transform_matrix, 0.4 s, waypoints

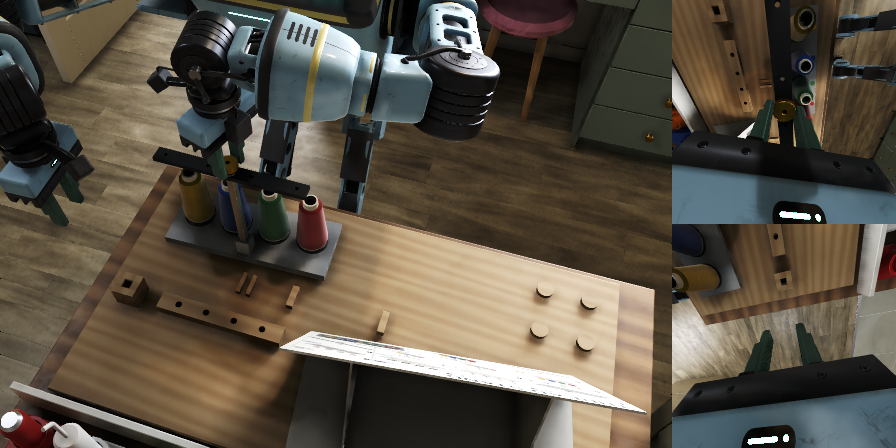R 573 -180 234, 0 0 -100, 100 3 0, 33. L 444 24 260, -1 -1 -100, -95 31 0, 28. Base. Camera 985 360 966, -56 -17 -81, -30 95 0
right matrix: -0.026 1.000 0.001 0.573 1.000 0.026 0.003 -0.180 0.003 0.001 -1.000 0.234; gripper: 0.033
left matrix: -0.305 -0.952 -0.005 0.444 -0.952 0.305 -0.009 0.024 0.011 0.002 -1.000 0.260; gripper: 0.028
base: 0.000 0.000 0.000

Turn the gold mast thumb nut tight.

right matrix: -0.024 1.000 -0.001 0.573 1.000 0.024 0.004 -0.180 0.004 -0.001 -1.000 0.233
left matrix: -0.927 -0.376 0.005 0.444 -0.376 0.926 -0.018 0.024 0.002 -0.018 -1.000 0.258; gripper: 0.001
